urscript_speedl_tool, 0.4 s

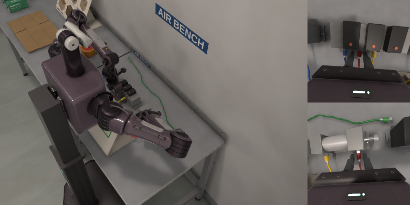R -8 1455 977, 21 91 36, 59 18 -79, 27. L -209 1457 1245, 15 98 11, 60 0 -80, 27. Base. Camera 1513, 1 78 63, 100 -1 0

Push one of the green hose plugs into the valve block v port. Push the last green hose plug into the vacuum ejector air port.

speedl(in_tool([0.039, -0.030, -0.104, -0.11, -0.13, 0.25]), a=5) # right
rq_move(193) # right
speedl(in_tool([0.014, -0.046, -0.122, 0.07, 0.08, -0.34]), a=5) # left
rq_move(193) # left
set_base([0.000, 0.000, 0.000])
